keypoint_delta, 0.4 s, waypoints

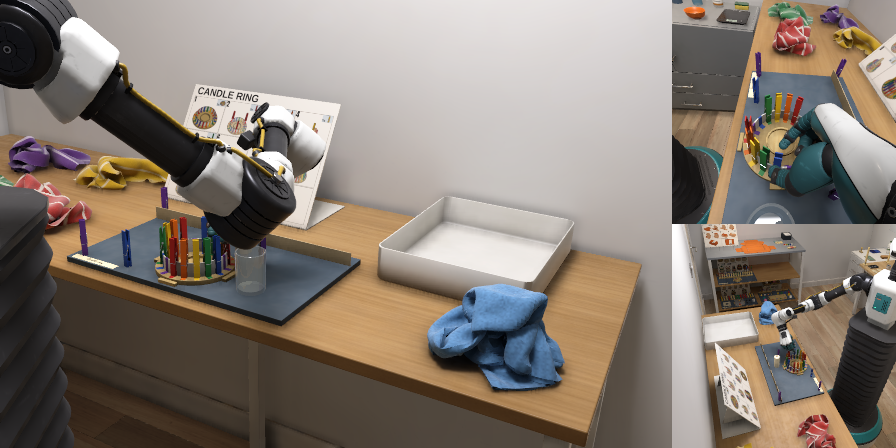R -198 483 1200, -34 87 -34, -68 2 73, 13, tips 15 27 124, 15 67 125, 6 44 72, -10 41 63, -21 39 58. Base. Camera 586, 1 36 93, 100 -3 0

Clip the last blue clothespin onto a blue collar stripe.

R433460500551520533557520507t500507499i500496499m500500501r500499502l500500500 B500500500
